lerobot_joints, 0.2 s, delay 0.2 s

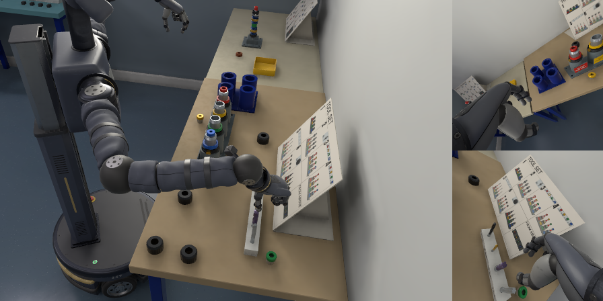R joints 94 89 -85 72 107 -67 -33, 482 -622 156, 0 1 -100, 97 24 0, 42, tips 15 18 125, 24 75 126, 6 75 125, -10 40 66, -22 39 60. L joints -31 102 67 123 100 -80 31, 419 299 303, 0 0 -100, -96 26 0, 46, tips 15 -16 124, 24 -77 125, 6 -78 125, -10 -40 66, -21 -39 59. Torso joints 600. Base. Camera 108 -1230 937, 28 71 -65, 95 -31 6
{"right_j1.pos": 94.4, "right_j2.pos": 88.6, "right_j3.pos": -85.1, "right_j4.pos": 71.8, "right_j5.pos": 106.9, "right_j6.pos": -67.5, "right_j7.pos": -33.1, "right_grip.pos": 44, "right_thumb_x.pos": 15.3, "right_thumb_y.pos": 17.8, "right_thumb_z.pos": 124.8, "right_index_x.pos": 24.0, "right_index_y.pos": 75.5, "right_index_z.pos": 125.6, "right_middle_x.pos": 6.1, "right_middle_y.pos": 75.0, "right_middle_z.pos": 125.2, "right_ring_x.pos": -10.2, "right_ring_y.pos": 40.4, "right_ring_z.pos": 65.8, "right_little_x.pos": -21.6, "right_little_y.pos": 38.6, "right_little_z.pos": 59.9, "left_j1.pos": -30.9, "left_j2.pos": 102.4, "left_j3.pos": 66.6, "left_j4.pos": 123.0, "left_j5.pos": 100.2, "left_j6.pos": -80.4, "left_j7.pos": 31.3, "left_grip.pos": 48, "left_thumb_x.pos": 15.1, "left_thumb_y.pos": -16.3, "left_thumb_z.pos": 123.9, "left_index_x.pos": 24.1, "left_index_y.pos": -77.2, "left_index_z.pos": 125.0, "left_middle_x.pos": 6.0, "left_middle_y.pos": -77.9, "left_middle_z.pos": 125.1, "left_ring_x.pos": -10.1, "left_ring_y.pos": -40.4, "left_ring_z.pos": 66.1, "left_little_x.pos": -21.4, "left_little_y.pos": -38.9, "left_little_z.pos": 59.2, "t1.pos": 600.5, "forward.pos": 0.0, "left.pos": 0.0, "turn_left.pos": 0.0}

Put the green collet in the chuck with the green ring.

{"right_j1.pos": 96.9, "right_j2.pos": 84.2, "right_j3.pos": -96.0, "right_j4.pos": 52.2, "right_j5.pos": 116.8, "right_j6.pos": -65.0, "right_j7.pos": -49.0, "right_grip.pos": 44, "right_thumb_x.pos": 15.4, "right_thumb_y.pos": 17.8, "right_thumb_z.pos": 124.8, "right_index_x.pos": 23.9, "right_index_y.pos": 75.5, "right_index_z.pos": 125.6, "right_middle_x.pos": 6.0, "right_middle_y.pos": 75.0, "right_middle_z.pos": 125.3, "right_ring_x.pos": -10.3, "right_ring_y.pos": 40.4, "right_ring_z.pos": 65.1, "right_little_x.pos": -21.3, "right_little_y.pos": 38.6, "right_little_z.pos": 60.0, "left_j1.pos": -31.5, "left_j2.pos": 102.3, "left_j3.pos": 67.2, "left_j4.pos": 123.0, "left_j5.pos": 100.1, "left_j6.pos": -80.5, "left_j7.pos": 31.3, "left_grip.pos": 49, "left_thumb_x.pos": 15.0, "left_thumb_y.pos": -16.4, "left_thumb_z.pos": 124.0, "left_index_x.pos": 24.1, "left_index_y.pos": -77.1, "left_index_z.pos": 125.0, "left_middle_x.pos": 6.0, "left_middle_y.pos": -78.3, "left_middle_z.pos": 124.9, "left_ring_x.pos": -10.1, "left_ring_y.pos": -40.4, "left_ring_z.pos": 66.1, "left_little_x.pos": -20.6, "left_little_y.pos": -39.0, "left_little_z.pos": 59.4, "t1.pos": 600.9, "forward.pos": 0.0, "left.pos": 0.0, "turn_left.pos": 0.0}
